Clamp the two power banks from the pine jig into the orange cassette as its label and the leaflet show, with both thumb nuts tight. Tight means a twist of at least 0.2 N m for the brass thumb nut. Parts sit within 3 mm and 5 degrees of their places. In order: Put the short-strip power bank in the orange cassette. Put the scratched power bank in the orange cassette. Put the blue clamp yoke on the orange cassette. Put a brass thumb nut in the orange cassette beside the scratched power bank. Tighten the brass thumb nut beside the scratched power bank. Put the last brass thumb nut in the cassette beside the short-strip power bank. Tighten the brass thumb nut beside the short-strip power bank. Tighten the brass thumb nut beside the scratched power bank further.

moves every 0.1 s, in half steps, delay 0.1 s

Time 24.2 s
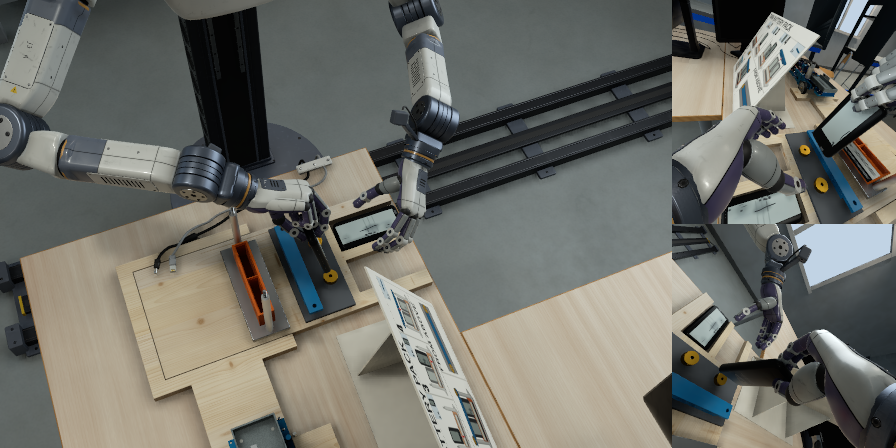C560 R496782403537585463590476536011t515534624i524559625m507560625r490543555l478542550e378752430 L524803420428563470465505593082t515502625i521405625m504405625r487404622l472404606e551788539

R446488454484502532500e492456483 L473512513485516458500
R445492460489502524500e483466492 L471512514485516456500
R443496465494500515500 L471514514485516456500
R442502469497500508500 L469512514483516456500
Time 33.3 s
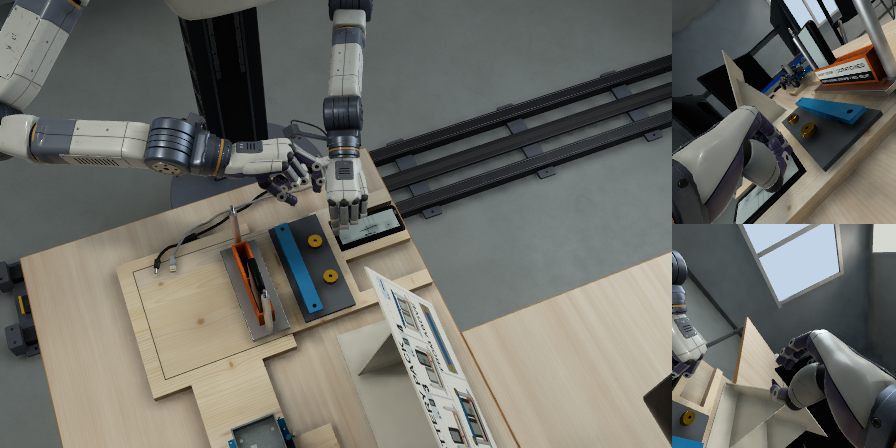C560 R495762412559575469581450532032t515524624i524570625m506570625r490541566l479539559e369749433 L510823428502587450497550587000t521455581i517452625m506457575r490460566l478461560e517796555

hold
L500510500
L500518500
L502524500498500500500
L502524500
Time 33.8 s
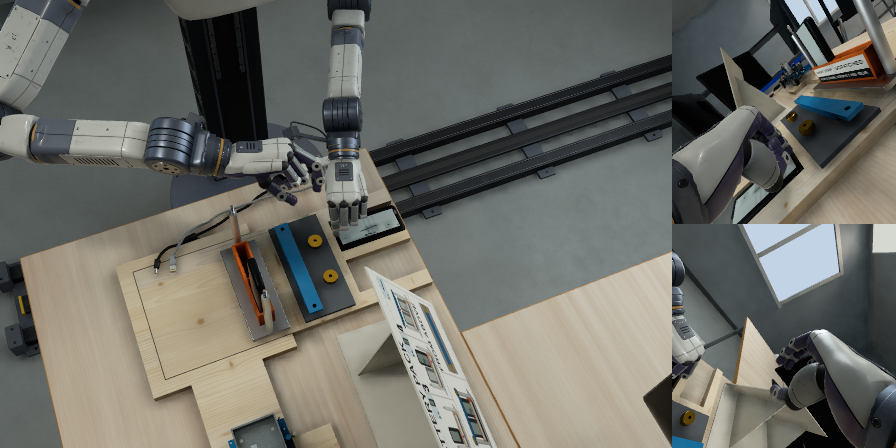C560 R495762412559575470581450532032t515524624i524570625m506570625r490541566l479539559e368749433 L510825428502587450497550587000t521455581i517452625m506457575r490460566l478461560e516796555

L500520500
L500518502i500502500
L508520503i500502499
L521522506i500502499
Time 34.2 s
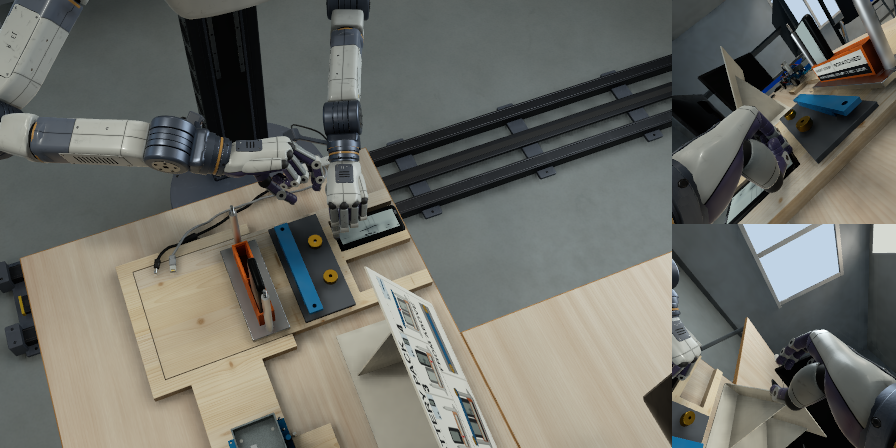C560 R495761413559575469580450533032t515524624i524570625m506570625r490541566l479539559e368749433 L510826429502586448497552586000t521455581i517451625m506457575r490460566l478461560e516796556

L536522514i500501500
L549518520i500499500
L557518525504500500500
L561516525i500502499
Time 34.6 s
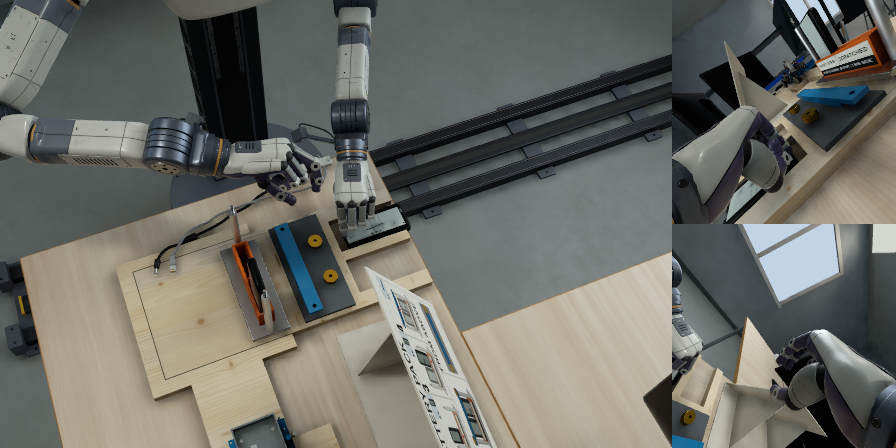C560 R494762412559575469580450532032t515524624i524570625m506570625r490541566l479539559e368749433 L516827431501586448497552586000t521456581i517450625m506457575r490460566l478461560e524795559

L551516520i500504499
L536512516
L519498510
L513480506i501504499
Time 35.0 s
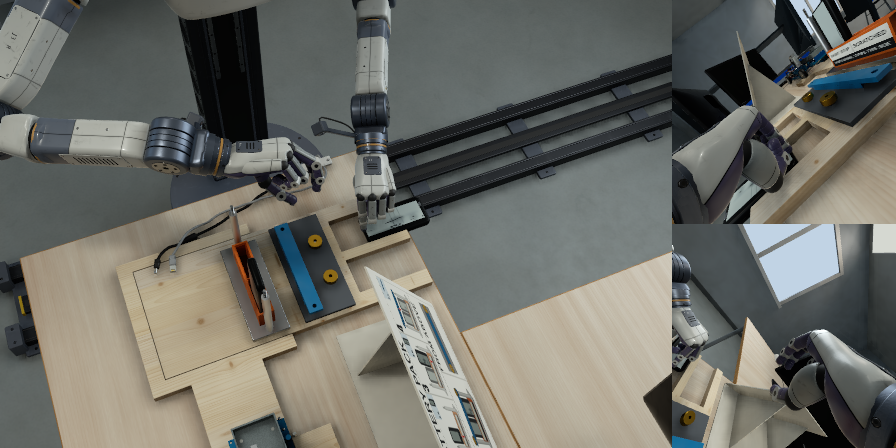C560 R495762412559575469580450532032t515524624i524570625m506570625r490541566l479539559e368749433 L524827434501586449497552586000t521456581i517450625m506457575r490460566l478461560e530793561

L517456506i501504499
L527440511i500501500
L542444517i500499500
L551454522
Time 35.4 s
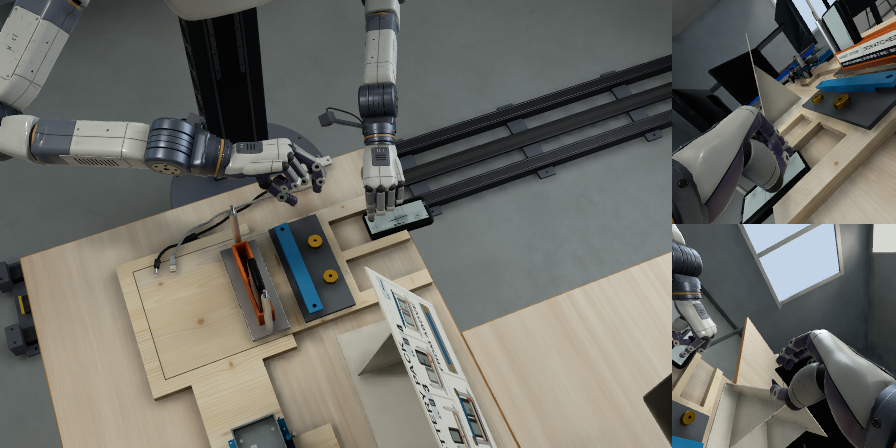C560 R495762412559575470581450532032t515524624i524570625m506570625r490541566l479539559e368749433 L528820436502587450497550586000t521456581i518454624m506457575r490460566l478461560e535792563

L553472522
L547486519
L527494511
hold
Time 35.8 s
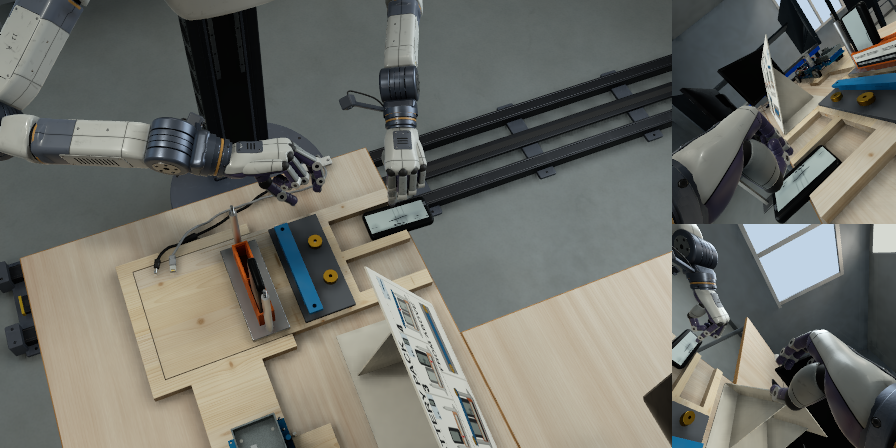C560 R495762412559575470580450532032t515524624i524570625m506570625r490541566l479539559e368749433 L538814440502587450497550587000t521456580i518454624m506457575r490460566l478461560e546786567

hold
hold
Lt500500502i499495501
Lt499501516i499486504m500499511r500501505
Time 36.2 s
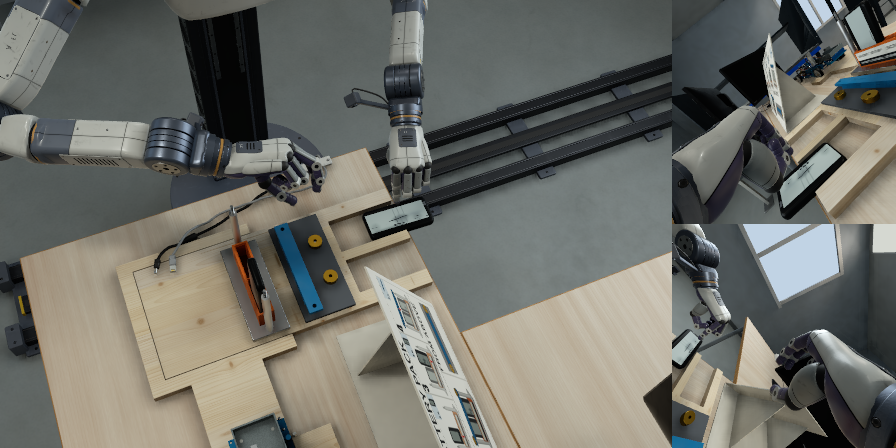C560 R495762412559575470581450532032t515524624i524570625m506570625r490541566l479539559e368749433 L539813440502587450497550587000t521456580i518454624m506457575r490460566l478461560e547786567

Lt497518538i499464505m499489532r499498526l501502514
Lt494546541i502453502m498460547r498471551l499490538
Lt495550526i503458498m498441537r498443549l495457546
Lt497538506i502476496m499449517r499442527l493435527
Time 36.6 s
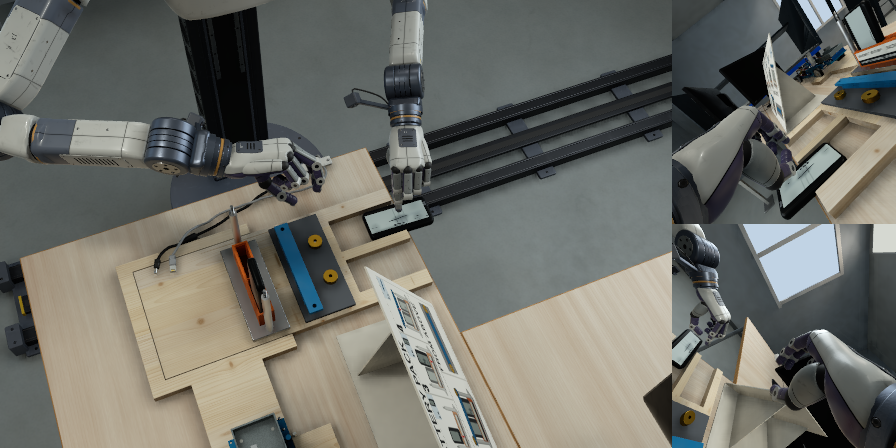C560 R495762412559575470581450532032t515524624i524570625m506570625r490541566l479539559e368749433 L539813440502587450497550587045t517484624i518416629m504434617r489448608l477460588e547786567

Lt499517497i503485496m500475502r499460504l496447504
Lt500507498m500491499r500482498l500477495
Lm500497500l500492496
hold
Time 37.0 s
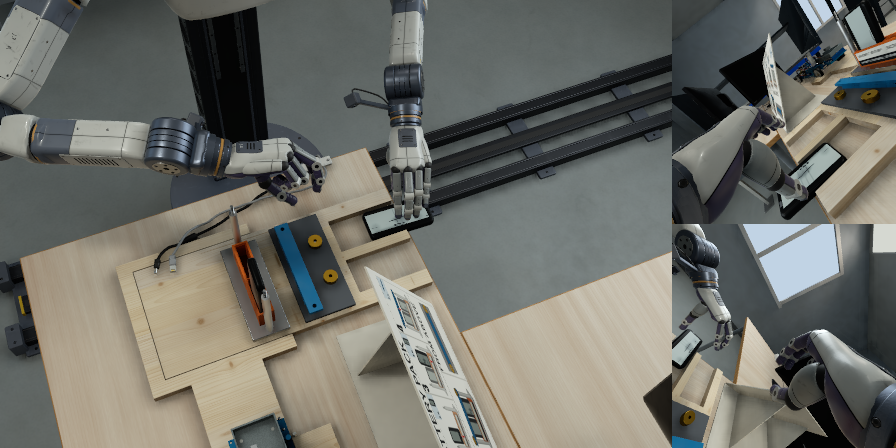C560 R495762412559575470581450532032t515524624i524570625m506570625r490541566l479539559e368749433 L539813440502587450497550586096t515510623i521399626m504396625r487396622l472401605e547786567

L502502500504498500500t500499500i500498499m500501500r500501500l499497498
L506506499512492499500t500498501
L512510499522486499500t500495501i500501500m500505500r500504500l500502501
L516516498534480498500t500492502i500499499m500501500r500504500l500502502
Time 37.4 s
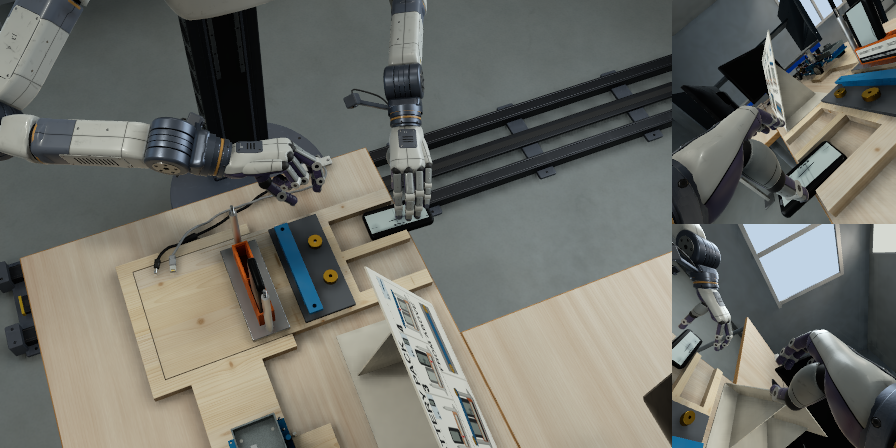C560 R495762412559575470581450532032t515524624i524570625m506570625r490541566l479539559e368749433 L540814441503588453495547588096t515511623i521400626m504395625r488395622l472397603e546786566

L518518498540476497500t500495501i500497499m500503500r500501500l500499500
L520520498542474497500t500496500i500498499m500505500r500504500l500501501
L520522498542474497500t500496500i500504499l500504502
L520524498542476497500t500496500m500505500l500503502
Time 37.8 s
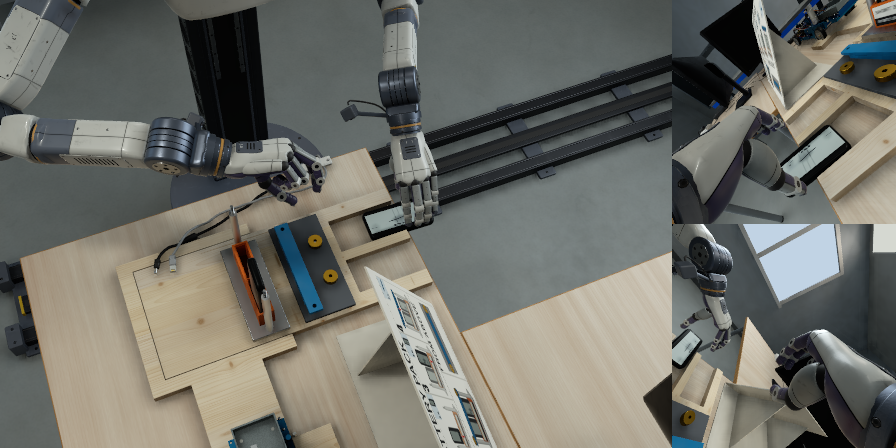C560 R495762412559575469581450532032t515524624i524570625m506570625r490541566l479539559e368749433 L544818441510597477482524595089t515504625i521402627m504399625r488398622l472398604e542791556

L518528498536480498500t500496500i500504498m500505500r500504500
L512534499524486497500t500498500i500500499m500505500r500504500l501503501
L506540499514492498500t500494500m500502500r500507500l501507503
L502540500t500499500i500502500m500502500r500501500l500503501
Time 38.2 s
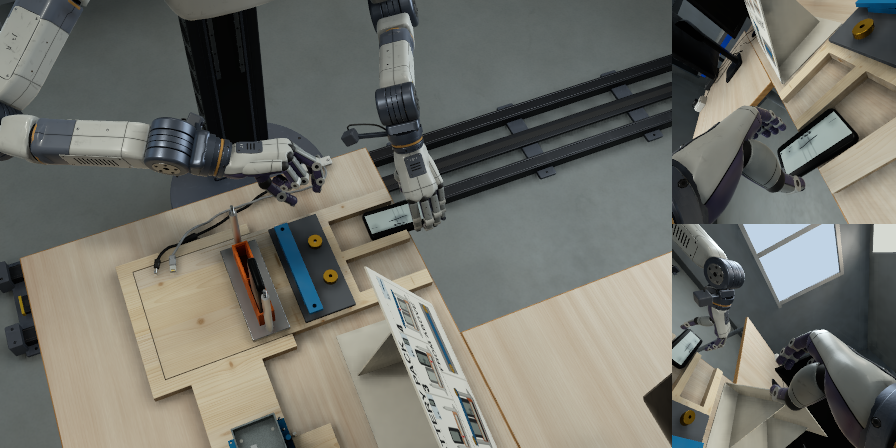C560 R495762412559575469581450532032t515524624i524570625m506570625r490541566l479539559e368749433 L547824442513599502468502595078t515499625i521408625m504406625r488404622l472403606e539793545

L502534500t500496500i500505500m500505500r500504500l500506502
L500520500t500496500r500504500l500505501
Li500505500m500505500l499504500
Lt500497500i500505500m500505500r500504500l499500499
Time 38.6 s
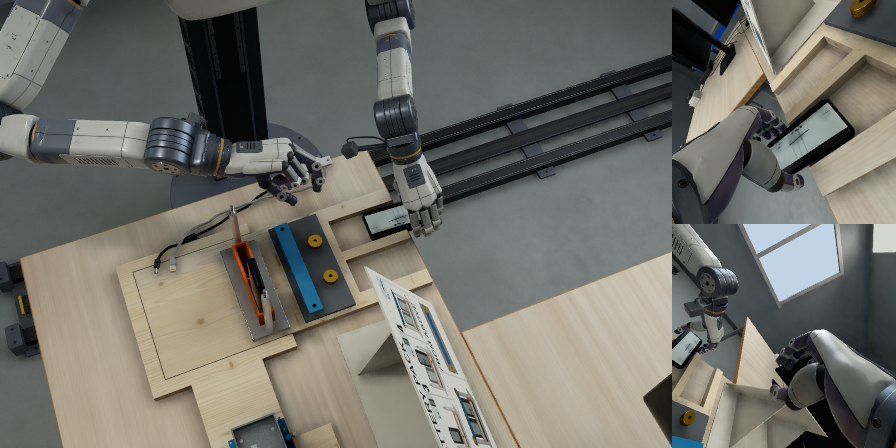C560 R495762412559575470581450532032t515524624i524570625m506570625r490541566l479539559e368749433 L548830442513599505467499594068t515494625i521412625m504411625r488410622l474415610e538794544

Lt500497500i500505500m500505500r500504500l499498499
Lt500501500i500505500m500505500r500504500l499497498
Lt500497500i500502500m500501500r500507500l499500498
Lt501484499i500507500m500503500
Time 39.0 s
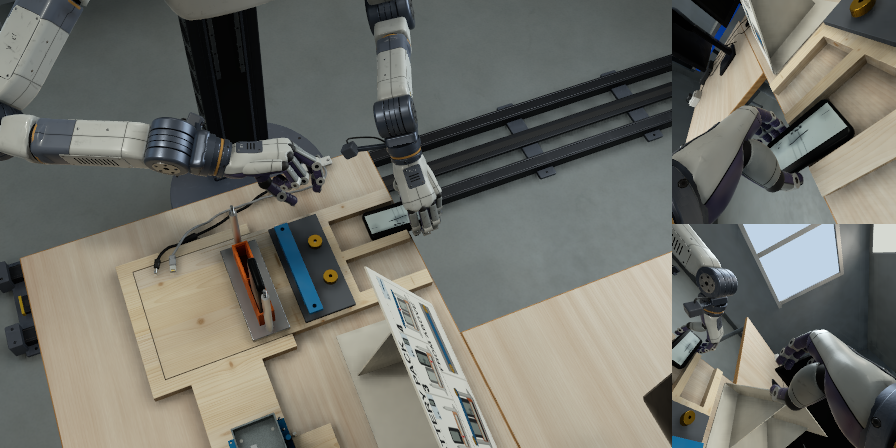C560 R495762412559575470581450532032t515524624i524570625m506570625r490541566l479539559e368749433 L548830442513599505467500594064t515495625i521416625m504416625r488415622l473417611e538794544

Lt501472497i500511499m500505499
Lt501469496i500513499m500506499
Lt501469495i500516498m500509499r500504499l500501500
Li500517498l500503500
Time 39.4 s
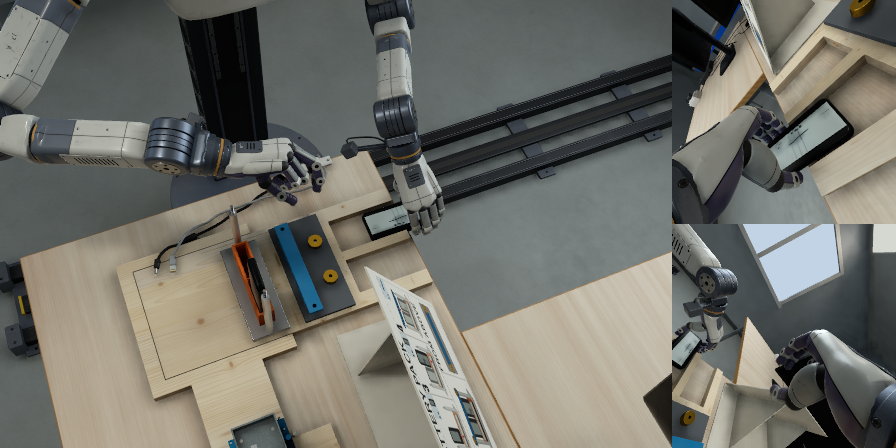C560 R495762412559575470581450532032t515524624i524570625m506570625r490541566l479539559e368749433 L547830442513599505467500594060t516491625i521416625m504416625r488416622l472419609e538794544

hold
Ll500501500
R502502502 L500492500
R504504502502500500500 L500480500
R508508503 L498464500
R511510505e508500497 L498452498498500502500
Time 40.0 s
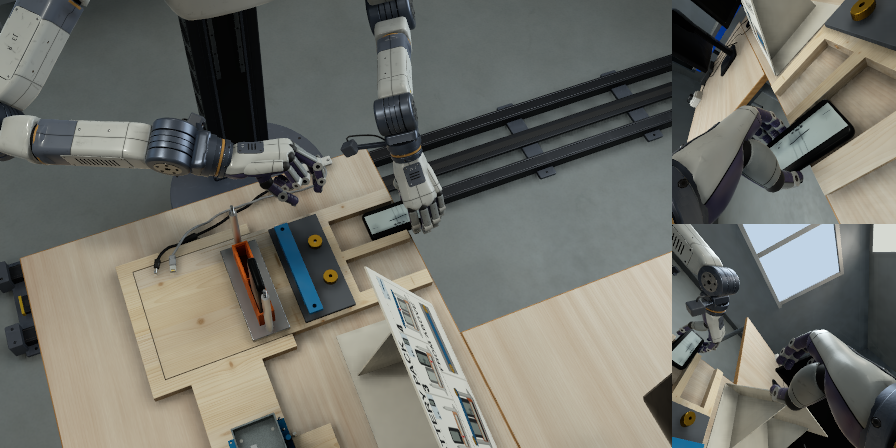C560 R495762412559575470580450532032t515524624i524570625m506570625r490541566l479539559e369750433 L547828442513599505467500594060t516491625i521416625m504416625r488416621l472420609e538794544

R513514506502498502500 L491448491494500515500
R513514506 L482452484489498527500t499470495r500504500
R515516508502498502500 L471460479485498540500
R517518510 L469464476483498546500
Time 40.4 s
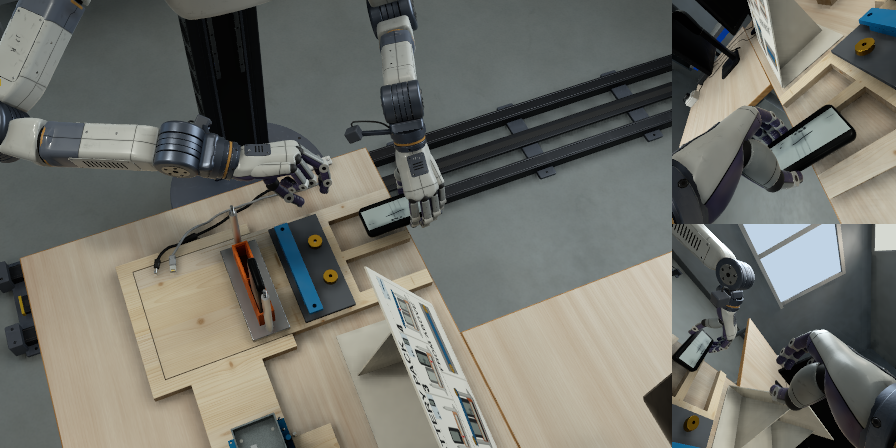C560 R498765414558576471581450532032t515524624i524570625m506570625r490541566l479539559e371750432 L544818439501600500467500594047t515482624i521422625m504419625r488419621l472420609e539793542

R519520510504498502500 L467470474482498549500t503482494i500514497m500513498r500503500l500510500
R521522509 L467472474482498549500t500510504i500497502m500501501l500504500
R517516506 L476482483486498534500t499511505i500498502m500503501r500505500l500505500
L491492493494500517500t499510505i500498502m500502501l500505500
